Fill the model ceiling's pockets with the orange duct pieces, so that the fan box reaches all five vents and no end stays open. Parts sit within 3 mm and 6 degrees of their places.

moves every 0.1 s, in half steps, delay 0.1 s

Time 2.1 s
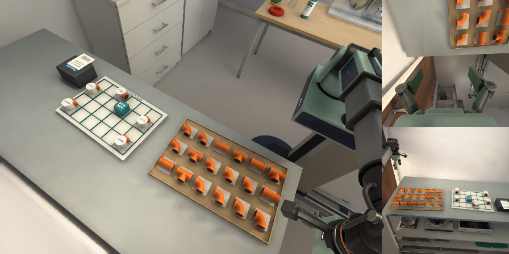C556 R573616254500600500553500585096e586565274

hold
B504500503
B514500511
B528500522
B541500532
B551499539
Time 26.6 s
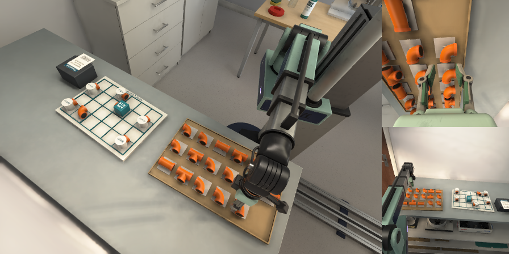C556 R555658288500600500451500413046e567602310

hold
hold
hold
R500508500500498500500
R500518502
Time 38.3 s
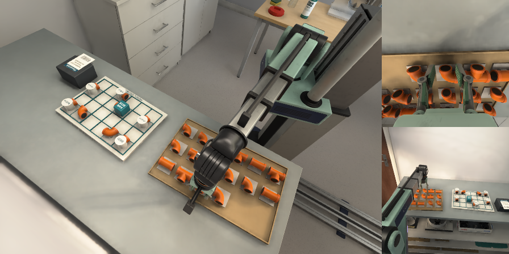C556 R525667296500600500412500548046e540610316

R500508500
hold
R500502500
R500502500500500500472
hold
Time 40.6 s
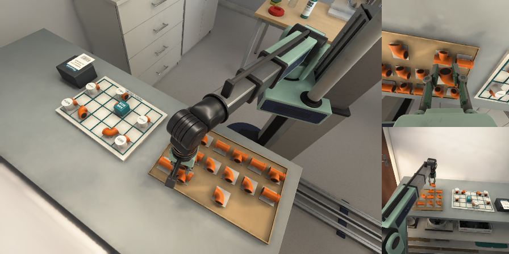C556 R506647311500600499404501527030e526593327

R402482578500464502500
R402484578500464502500
R400486577500464500500
R400490577502466500500
R400492579500466500500
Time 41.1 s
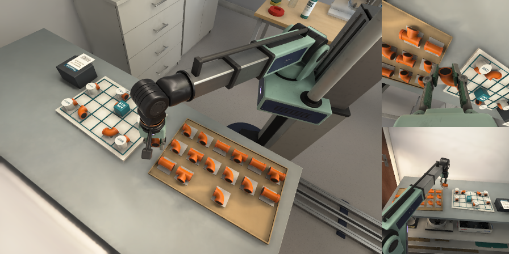C556 R481643330500600500400500496030e501589344

R400494579500466502500
R400494579500464502500
R400496579502464502500
R400498579502464500500
R400500579500466500500
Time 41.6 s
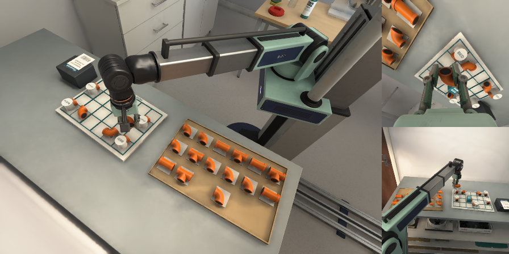C556 R461642346500600500404500472030e485588356

R400502579500466500500
R400502579500464502500
R398504579500464502500
R398506579500464502500
R400510579500466500500
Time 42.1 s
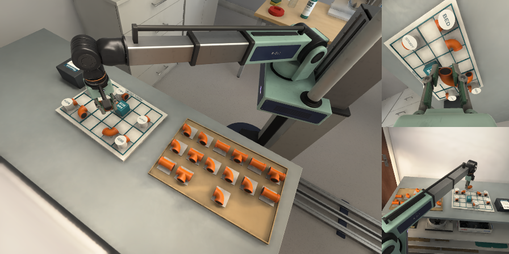C556 R438643364500600500416500446030e463588371

R400512579500466500500
R400516579500466500500
R402518578502466502500
R411524571502468502500
R422528561500472502500
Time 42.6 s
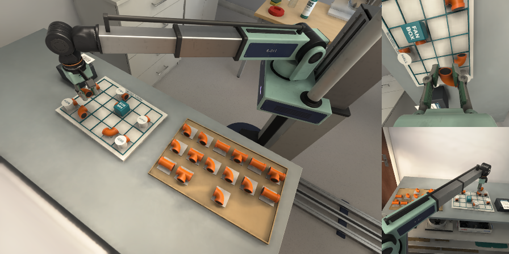C556 R413647383500600500435500424030e437592389

R440532547500478500500
R460534532500486500500
R480530517
R493522507
R498512500
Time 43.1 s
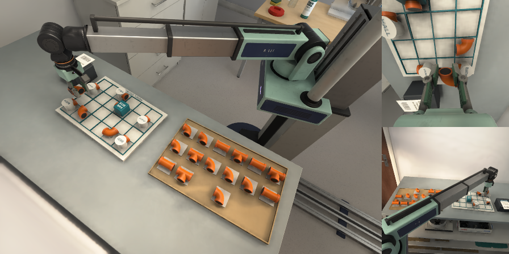C556 R404653390500600500443500418030e429597395

hold
R500500500
hold
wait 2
R500510500500498500500
R498520500
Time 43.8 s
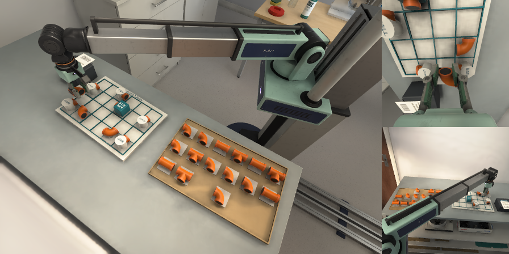C556 R404654390500600500443500418030e429599395

R498534500
R498542502
R500544502
R500540500
R500530500
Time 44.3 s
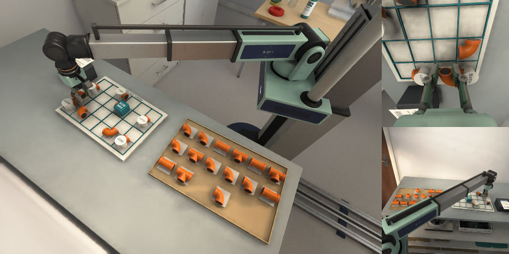C556 R404661391500600500444500417030e428605395

R500524500
R500516500
R500510500
R500506500
hold
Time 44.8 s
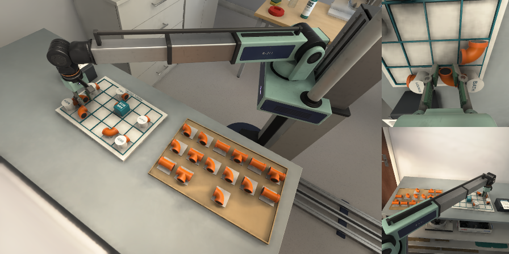C556 R404666391500600500444500417030e428609395

hold
hold
R500500500500500500510
R500500500500500500509
hold
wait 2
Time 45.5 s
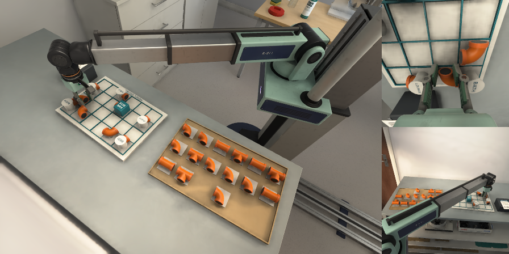C556 R404667391500600500444500417039e428610395

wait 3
R500488500
R500474500
R500454500
R502442500
R512442496
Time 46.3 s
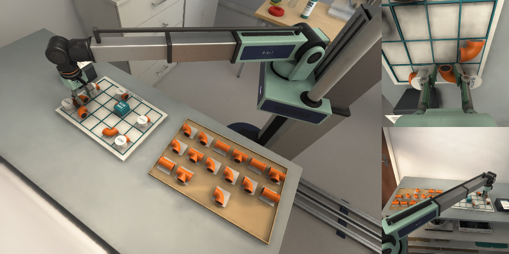C556 R404663391500600500444500417039e428606395

R527448490500498500507
R552458483
R577464473
R601470468
R614476462500498500500
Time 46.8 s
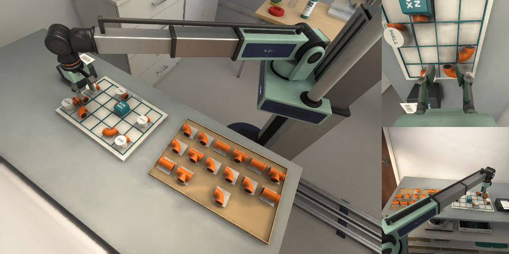C556 R414651387500600500445500417046e441595392

R620482461
R622484461500498500500
R623486458
R623490458500498498500
R623492458500496498500
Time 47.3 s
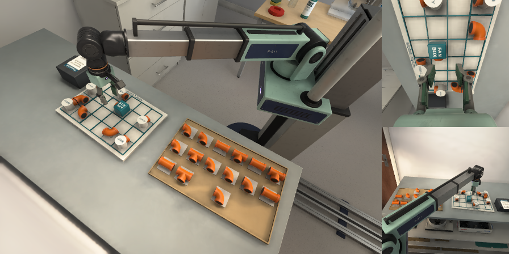C556 R442647378499600500446500416046e469592384

R622494461
R621496459
R621498459500498500500
R623500458
R623500458
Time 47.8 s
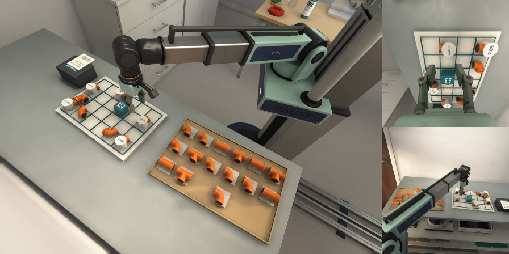C556 R470646369500600500448500415046e496591377

R624500460500498498500
R621502459500496498500
R623504458
R623506458
R624508460498498500500
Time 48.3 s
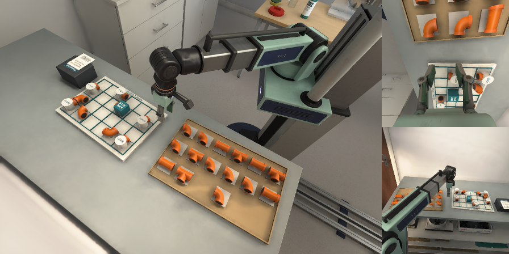C556 R498646360500600501449500414046e522592371

R622508461
R622510461
R621514459500498498500
R621518459500496498500
R619522459
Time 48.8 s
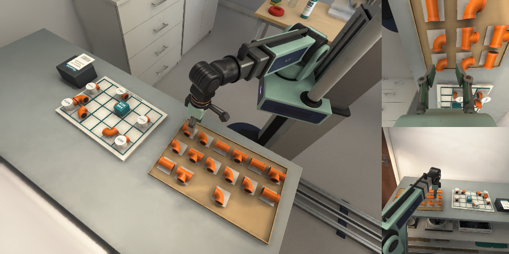C556 R526648350499600500451500413046e548595365

R612526462
R599530468500498498500
R573534476
R550536485
R525530492
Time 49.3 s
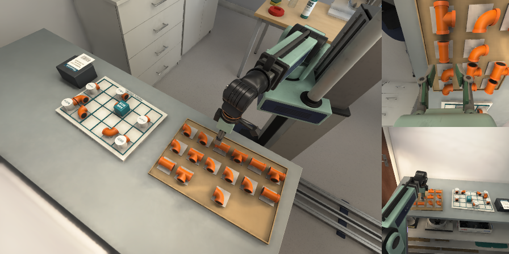C556 R548655343500600501452500412046e566601361

R510522497
R502512498
hold
R500502500
hold
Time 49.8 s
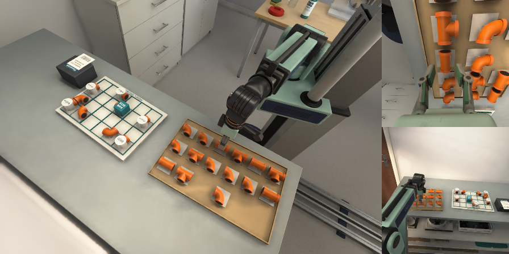C556 R550659342500600500452500412046e567603361

hold
R502508500
R502518500
R504528499
R504536499
R502536500
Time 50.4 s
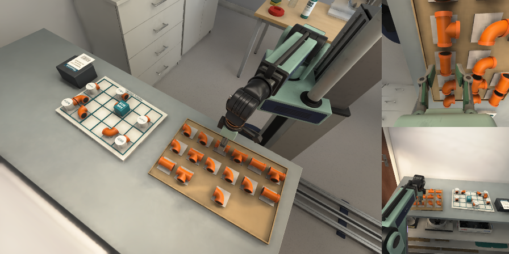C556 R551663342500600500452500412046e567607361

R500532500
R500524500
R500516500
hold
R500504500
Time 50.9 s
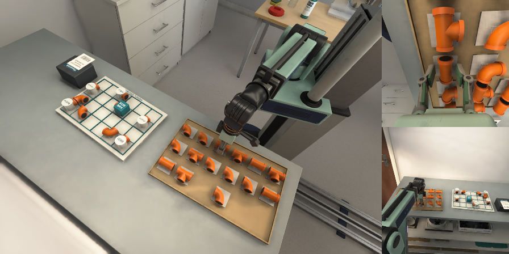C556 R551669342500600500452500412046e567611361

R500502500
R500502500500502500472
hold
hold
hold
